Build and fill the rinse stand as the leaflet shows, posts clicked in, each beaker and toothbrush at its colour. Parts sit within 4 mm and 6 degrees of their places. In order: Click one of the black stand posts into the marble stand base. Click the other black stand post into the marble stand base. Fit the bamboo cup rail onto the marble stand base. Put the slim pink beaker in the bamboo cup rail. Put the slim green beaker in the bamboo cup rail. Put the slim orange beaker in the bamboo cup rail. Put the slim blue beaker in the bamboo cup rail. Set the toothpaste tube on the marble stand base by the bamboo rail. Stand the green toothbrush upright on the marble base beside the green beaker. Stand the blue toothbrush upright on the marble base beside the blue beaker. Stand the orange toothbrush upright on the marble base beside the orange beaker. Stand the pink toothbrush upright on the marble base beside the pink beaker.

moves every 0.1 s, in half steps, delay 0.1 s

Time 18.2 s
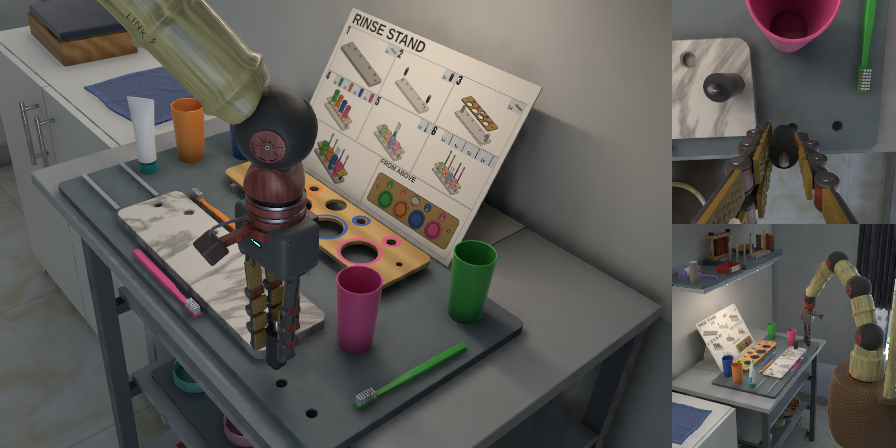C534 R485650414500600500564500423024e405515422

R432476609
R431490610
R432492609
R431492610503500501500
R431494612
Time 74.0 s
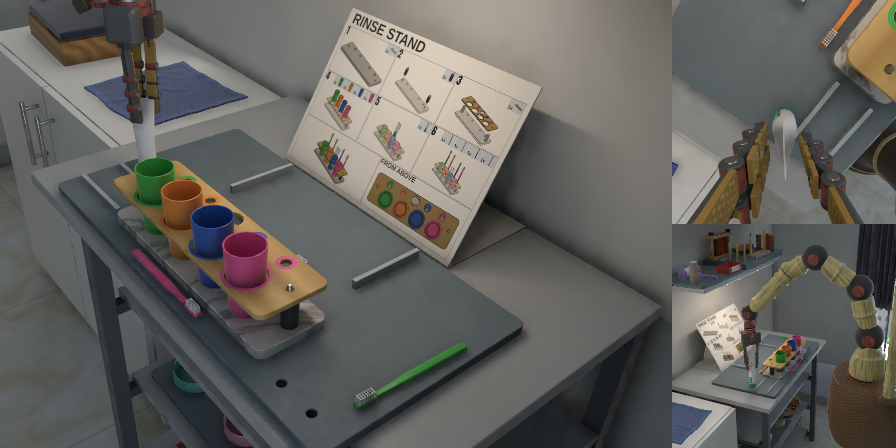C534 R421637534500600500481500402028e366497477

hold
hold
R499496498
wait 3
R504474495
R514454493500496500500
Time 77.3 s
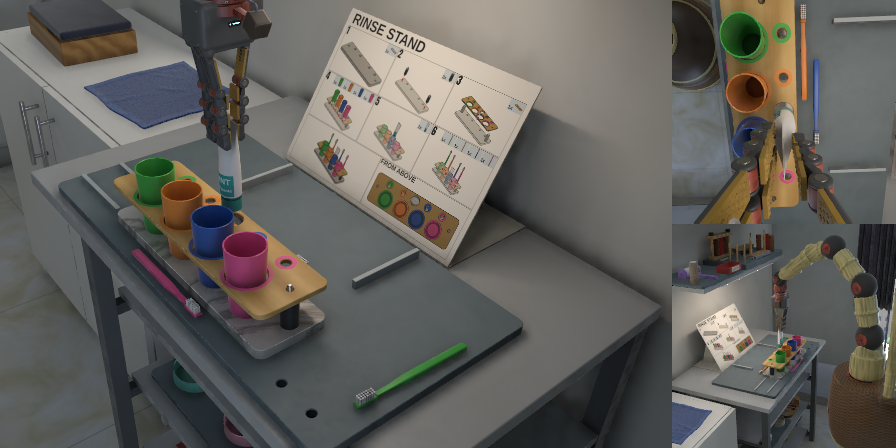C534 R466613470500600499577500564016e378491447

R496530500498500501500
R496544500
R498544501
R496546500
R496546500
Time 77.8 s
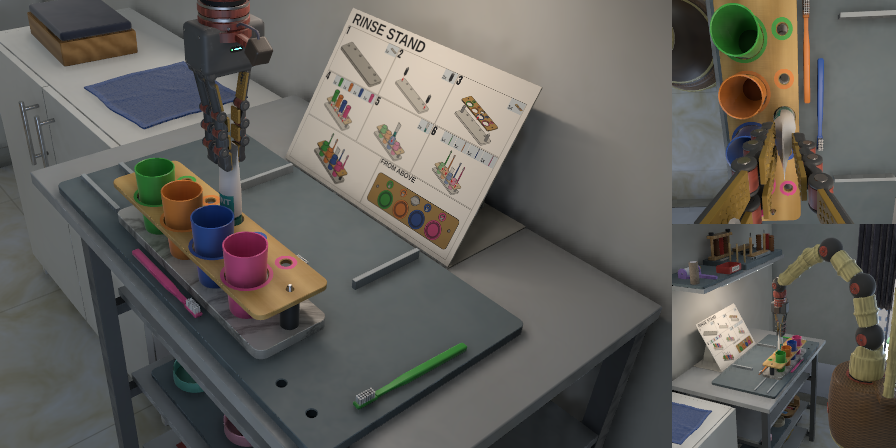C534 R466623471499600499577501564016e381494448

R497540499
R497534499
R497526499
R497520499
R497508499
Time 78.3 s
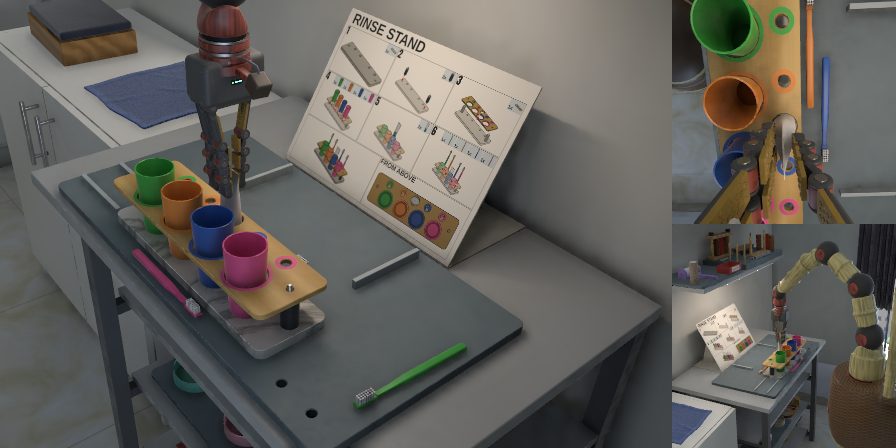C534 R466633471500600499577501564016e385498449

hold
hold
hold
R497500499501500502514
hold
hold
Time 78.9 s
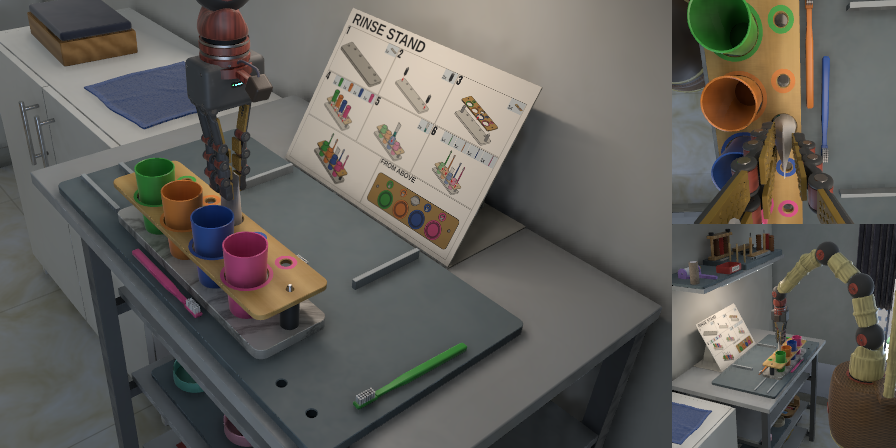C534 R466633471500600499577501564016e386499449

R495500498
hold
hold
hold
hold
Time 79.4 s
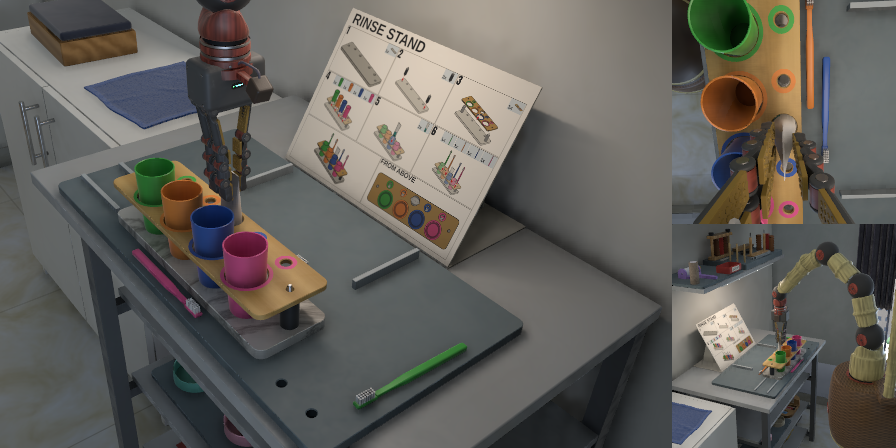C534 R466634471499600499577501564024e386499449

hold
hold
R496492500
R497472499
R502450495499502498492
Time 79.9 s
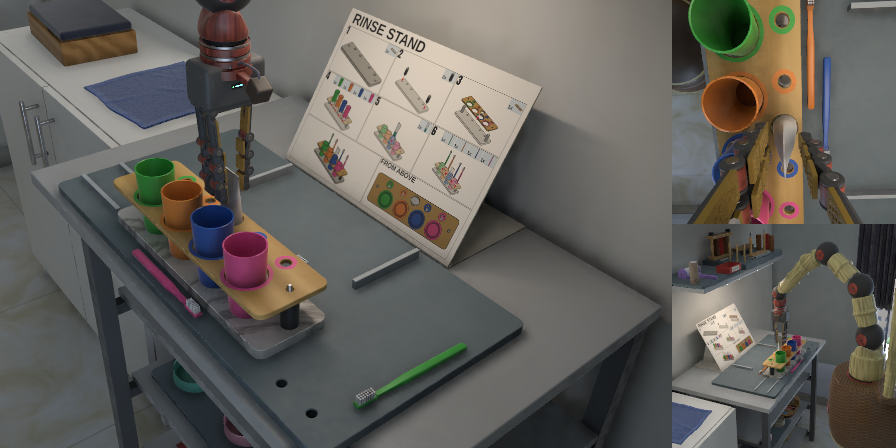C534 R465632471499600499577502564030e386498449

R519434472499516498500
R540436446500534500500
R562458419502552499500
R575482405502564499500
R577504400500568500500
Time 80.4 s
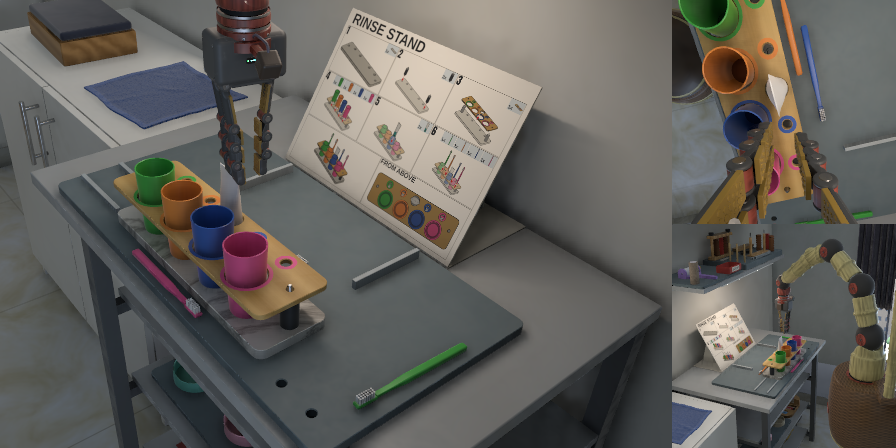C534 R477621457499600500593501536022e388497442

R578512402499566498500
R574522403499566498500
R571526403499566498500
R571534403499564498500
R572540404499564498500
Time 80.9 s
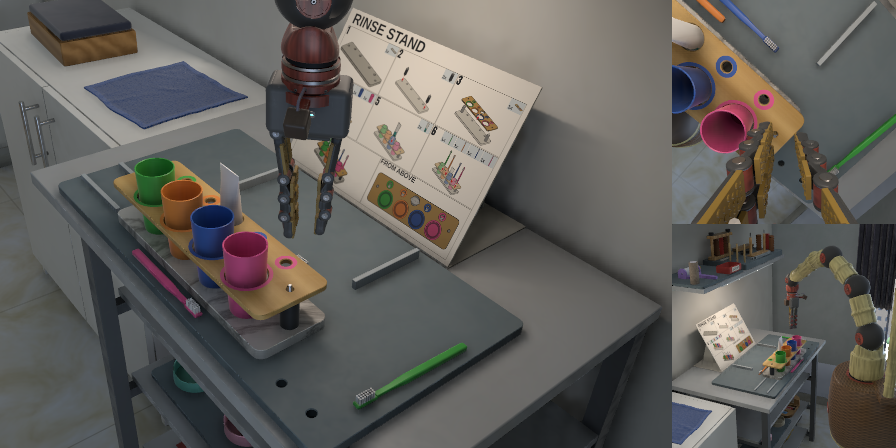C534 R495626435499600500599501485022e400506434

R572548409499564498500
R570552412498564496500
R563558416498564496500
R557560423500562496500
R541554445501550497500
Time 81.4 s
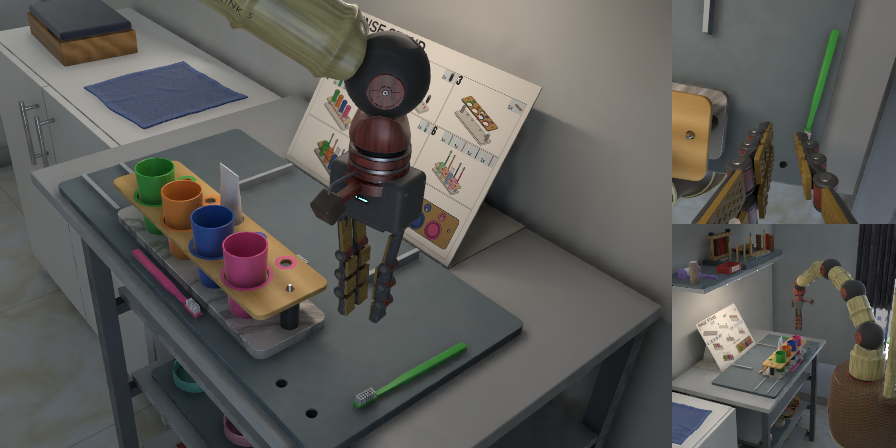C534 R515641411499600500572501431022e418530421

R524542468499534498500
R509520486498518496500
hold
R496496500
hold
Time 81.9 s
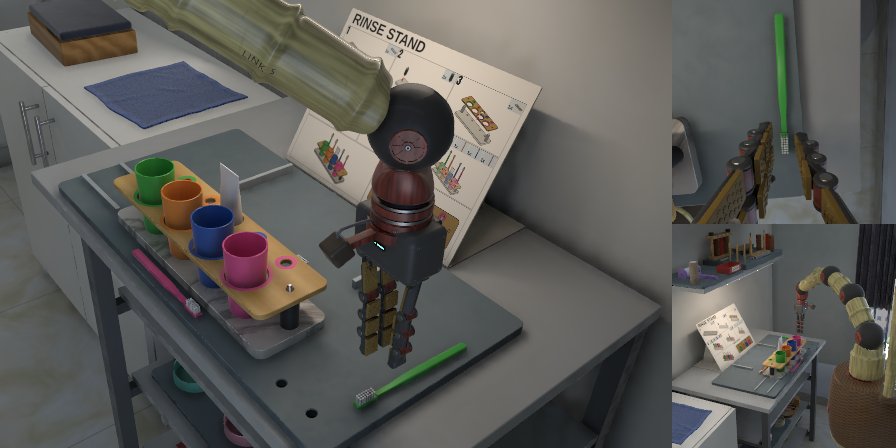C534 R518647406501600500560500420022e421536419

hold
hold
R498512501
R498528501500500500500
R498546501
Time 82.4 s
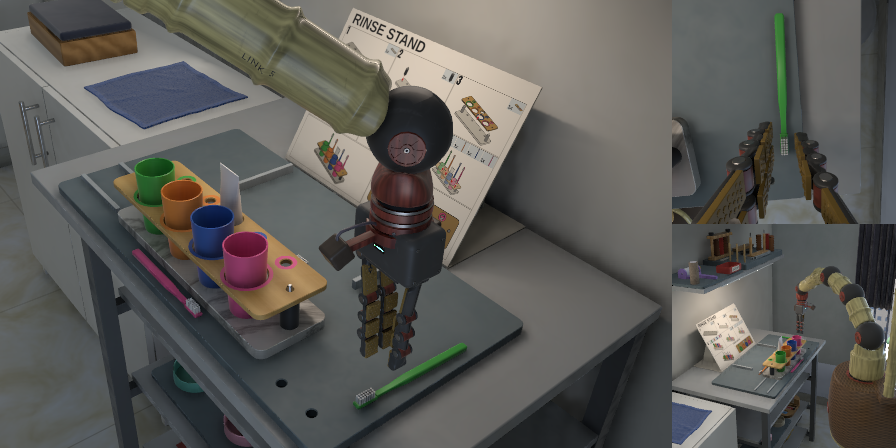C534 R518649406501600500560500420023e421536419

R502552499
R499550498500500500500
R497538499
R497524499500500500500
R496514500
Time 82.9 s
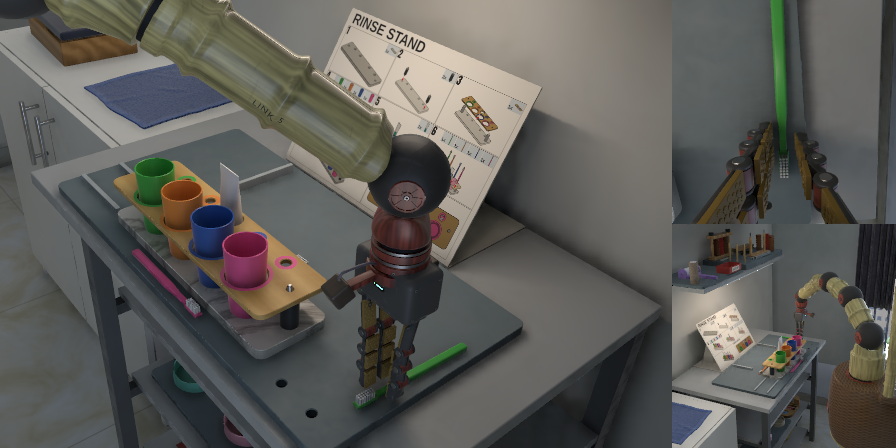C534 R519661406500600500560500420022e425544418

hold
hold
hold
R497496499500500500486
hold
hold
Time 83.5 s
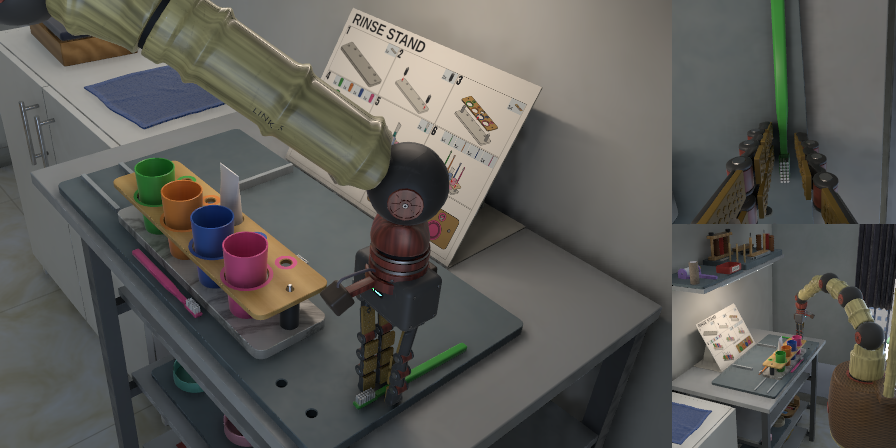C534 R519663406500600500560500420023e425546418

hold
hold
hold
hold
hold
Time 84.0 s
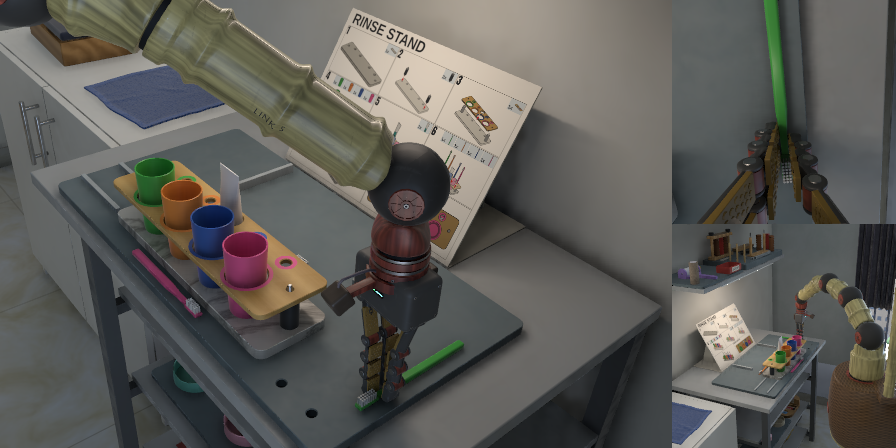C534 R519663406500600500560500420009e425546418

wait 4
R496494500
hold
hold
hold
R495474503
R493450508503502501500
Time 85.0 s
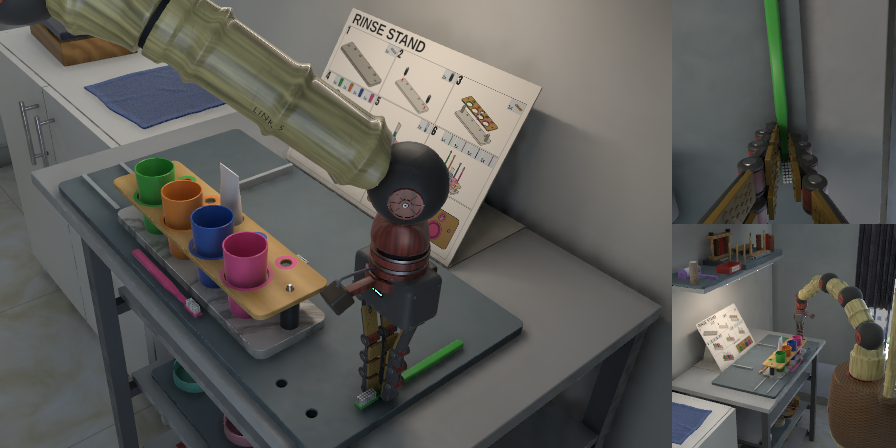C534 R519663407499600500560500420009e425546418

R480424531517514507500
R461418556532526519500
R449420576547538530500
R443428586555544537500
R438438590557548541500
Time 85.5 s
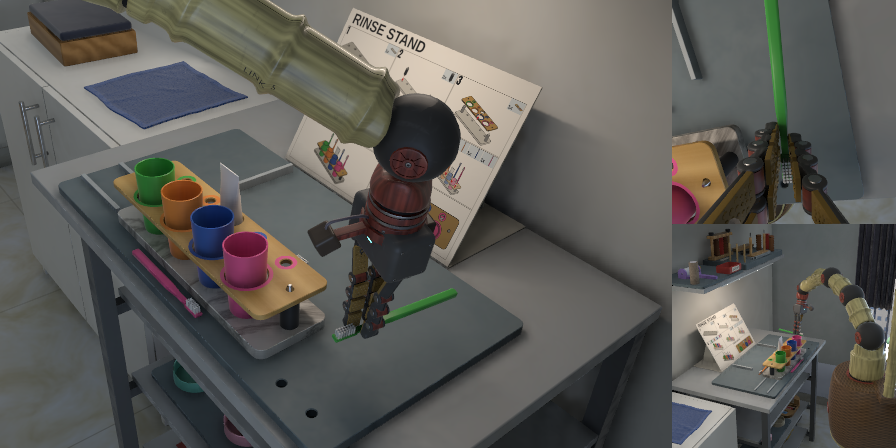C534 R510644421486595529537532413009e423538416

R434440590556550543500
R430442592555550546500
R428442591554550549500
R427446589552550550500
R428450587551550550500
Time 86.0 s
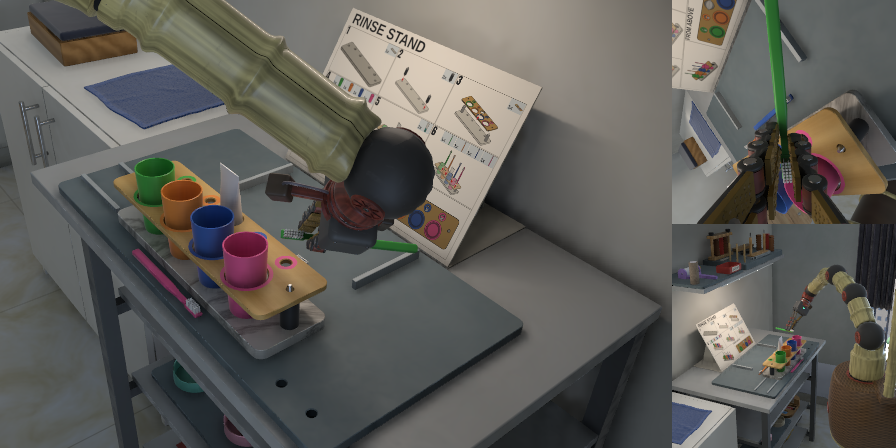C534 R493630443478564574481571432009e419533411

R427450585547550552500
R424452584547552552500
R424452584545552553500
R422456580545552553500
R422456580543554552500
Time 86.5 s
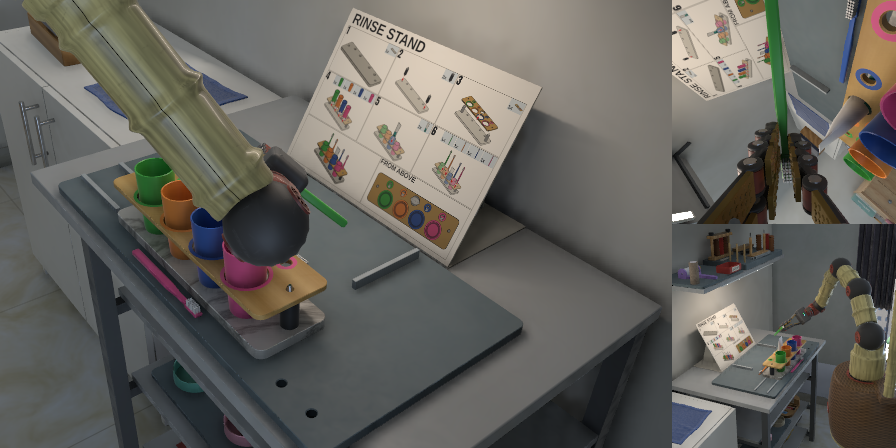C534 R477620462494528596432570476009e412525411

R421460579540556551500
R420460577539556550500
R419464573539556550500
R419466571537560546500
R419470566534562543500
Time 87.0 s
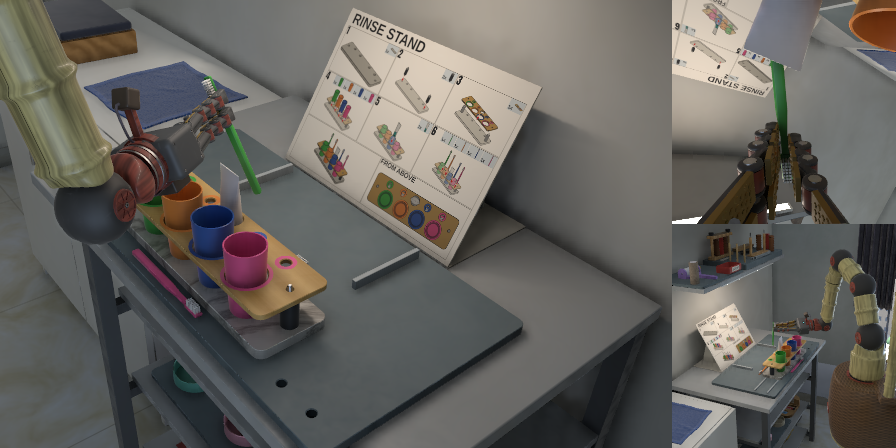C534 R458611482537502593412532534009e399512420

R427478555528560537500
R440488545524556533500
R456500527517544525500
R473514514512528514500
R490516503505514506500
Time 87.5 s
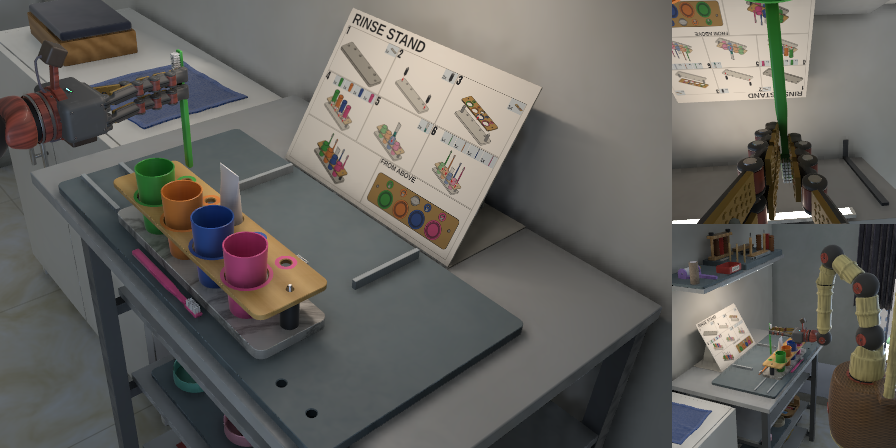C534 R443608493575502566434498575009e384502444

hold
hold
R497496499
hold
hold
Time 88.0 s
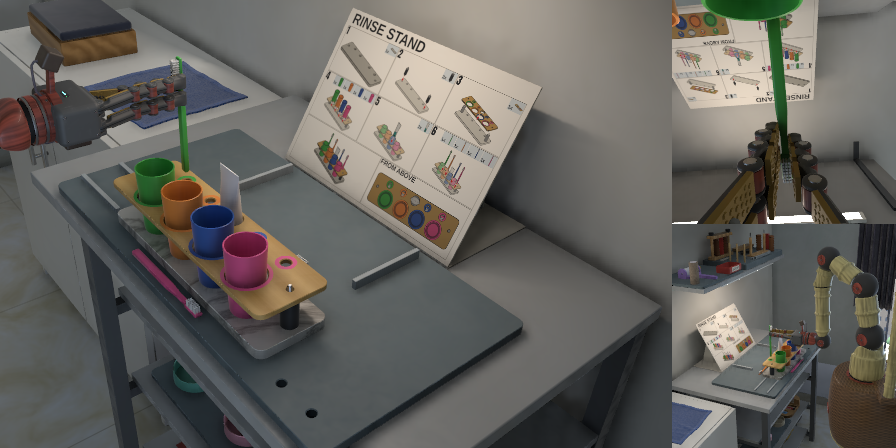C534 R442610494577502564437496577009e385504448

hold
hold
R498498501
hold
hold
hold
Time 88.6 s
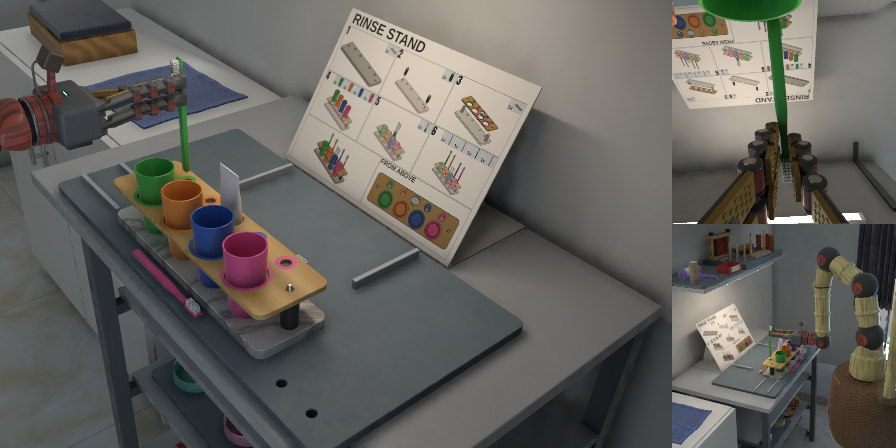C534 R443610494577502564436496577009e385504449

R496508497502498499500
R496520497502496499500
R496526497
R499524498
R497532499
R495542498
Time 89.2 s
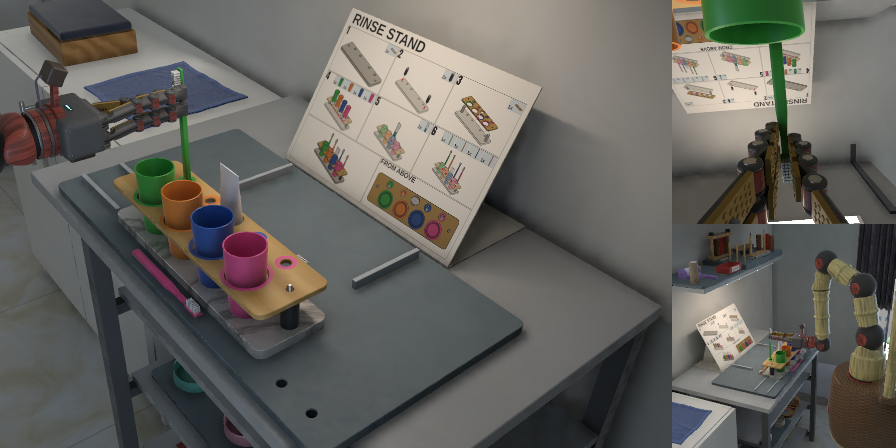C534 R443615494576502565435496576009e390510449

R496548497
R496550497
R496540497
R495528498
R494518496
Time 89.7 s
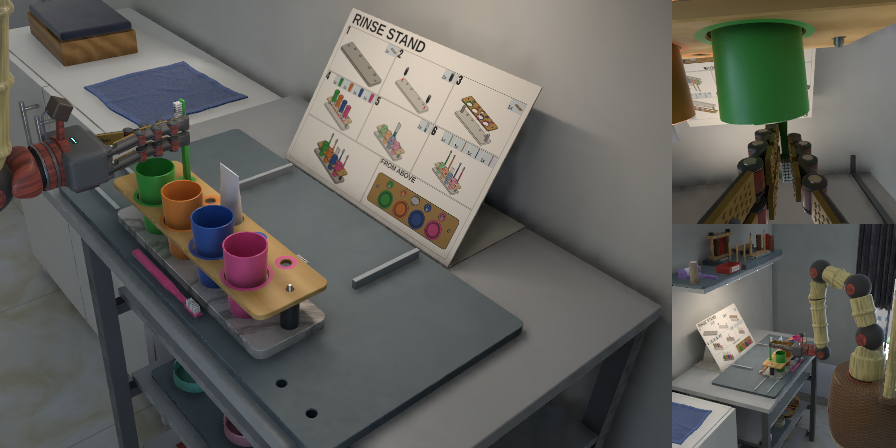C534 R442627494576502565435496576009e398522450

R494512496
R495510498
R496508500
hold
R497500499
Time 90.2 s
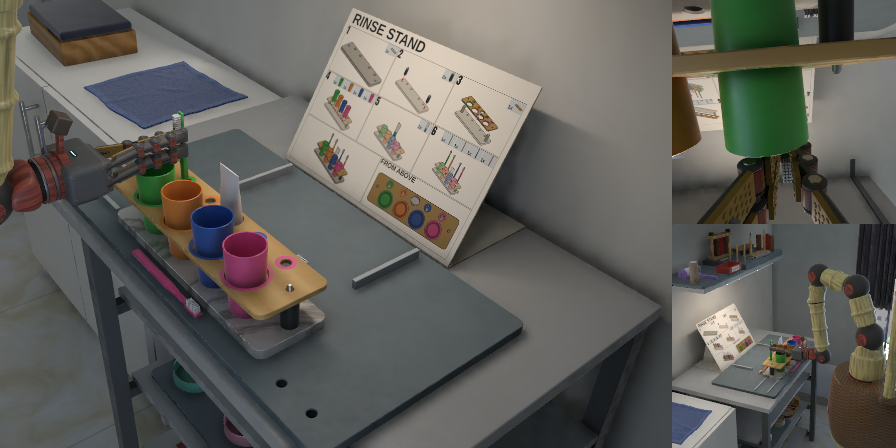C534 R442631493576501565435496576009e400527451

hold
hold
R497496499500500500500
hold
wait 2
R497496499500500500513
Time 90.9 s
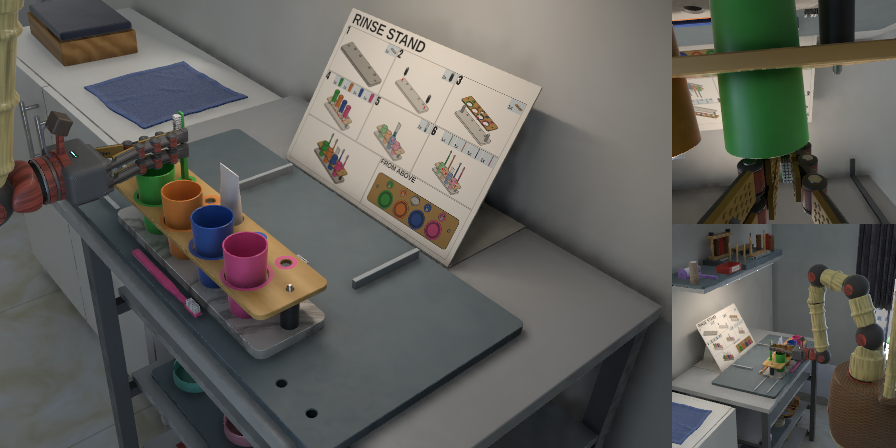C534 R442631493576501565435496576009e400527451

hold
hold
hold
hold
hold
hold
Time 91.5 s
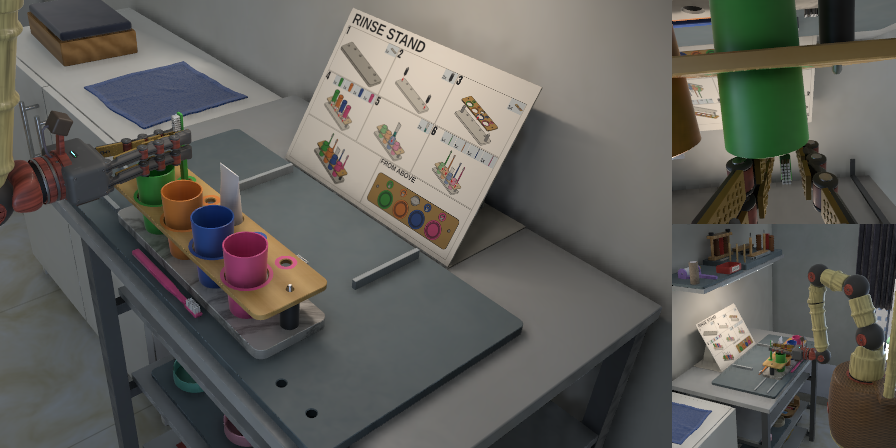C534 R442631493576501565435496576022e400527451

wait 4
R496498497
hold
hold
hold
R482484487
R469468475499498498500
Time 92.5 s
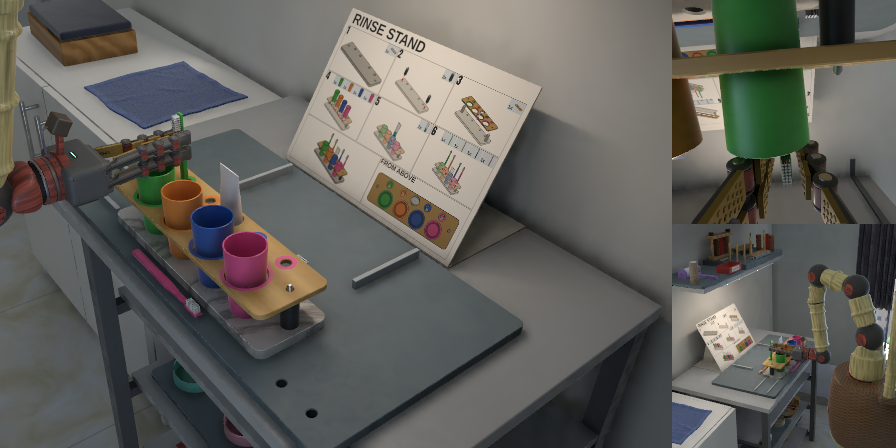C534 R442631493576501565435496576022e400527451

R471440465495488494500
R487424466488474486500
R509430473478456471500
R521452480472442458500
R532470484470436450500
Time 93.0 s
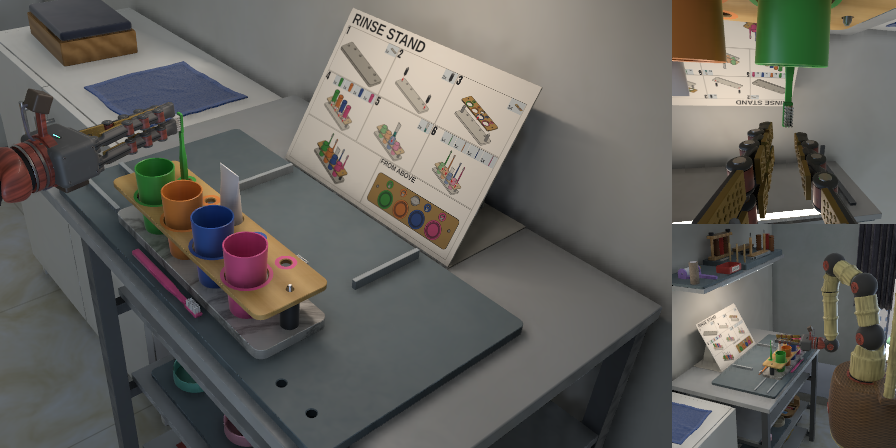C534 R439617486561499579421513560022e394514434

R535480484468438447500
R534486487470440441500
R532488488472440440500
R532492488475442439500
R534492487477444438500
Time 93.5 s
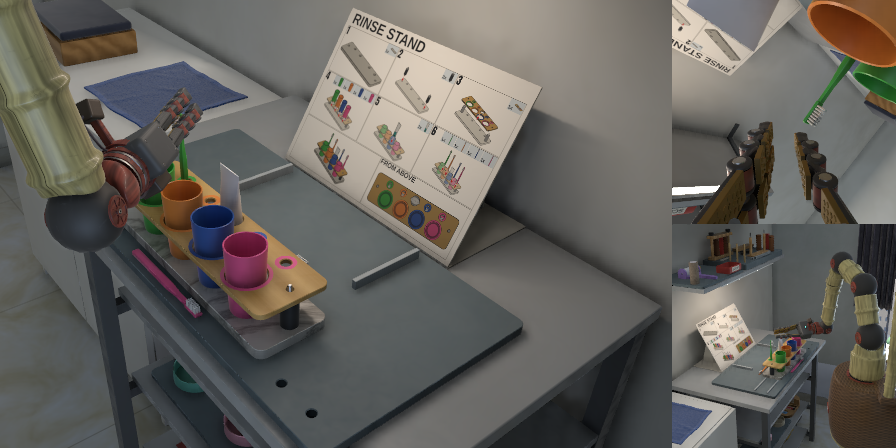C534 R449614483508505600425566502022e399515420

R535494489479446437500
R535494489480446436500
R533496490485446436500
R533498490485446436500
R533500490487446435500
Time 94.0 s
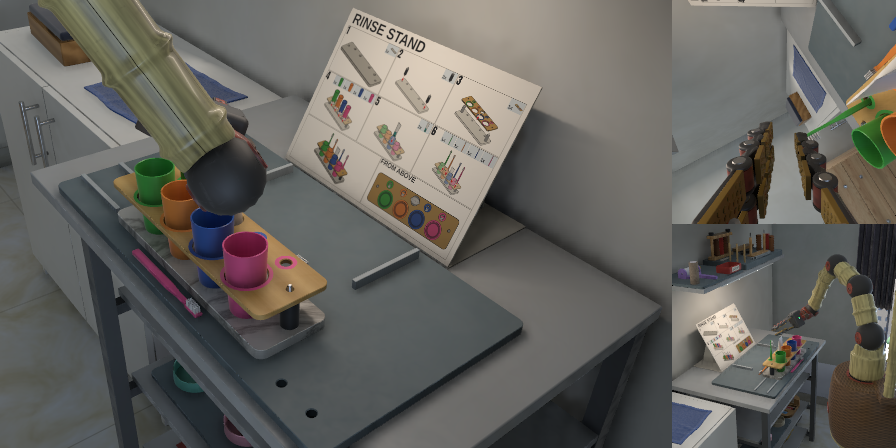C534 R458614480469527591479592466022e406519424

R533500490487444435500
R533502490489444436500
R534504492490444437500
R534506492490442437500
R533508490489440438500
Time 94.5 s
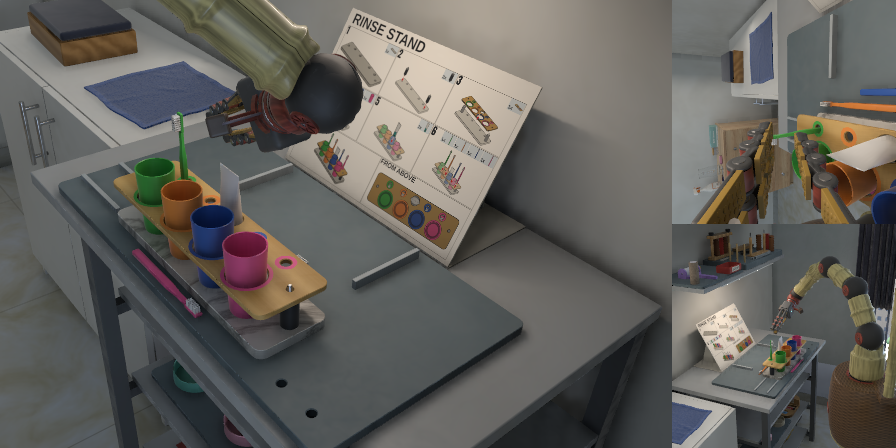C534 R466615478453554570541584464022e410521429

R533510490489440440500
R533514490489438440500
R533518490488438441500
R531520491487436444500
R531526491486436446500
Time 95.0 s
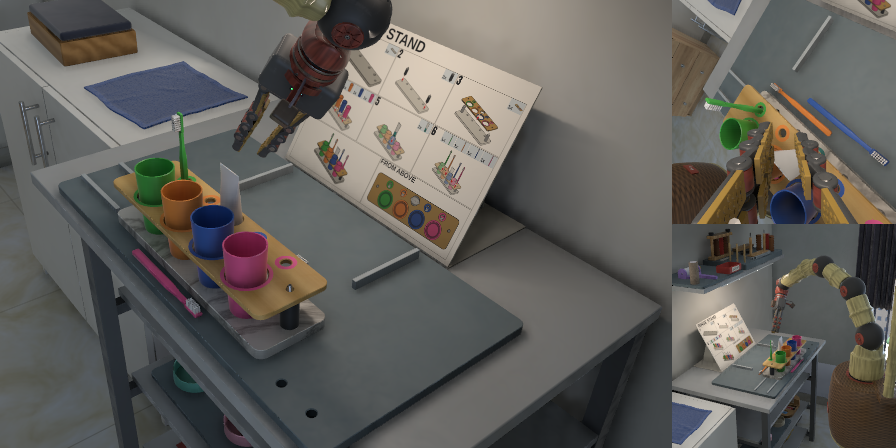C534 R476620475459582539588547495022e409519438

R531534491484434447500
R529544492482432448500
R525558492481432449500
R521576493480436452500
R517590494481444458500
